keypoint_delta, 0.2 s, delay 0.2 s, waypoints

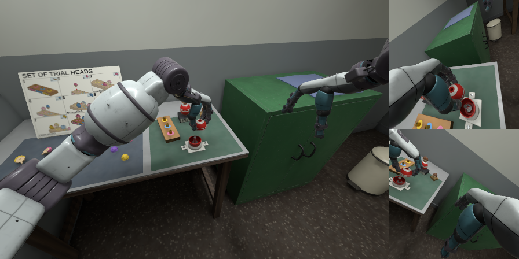R 351 274 409, 0 100 0, -19 0 98, 119, tips 21 -14 152, 30 130 154, 6 130 155. L 20 363 514, 0 100 2, -64 1 -77, 45, tips 21 -25 153, 34 -92 155, 9 -90 154. Base. Camera 473, 0 61 79, 100 0 0

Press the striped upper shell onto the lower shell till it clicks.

R500500500500499500500499500 L477527475511500508493501486t503465490i498519495m499517494 B500500500
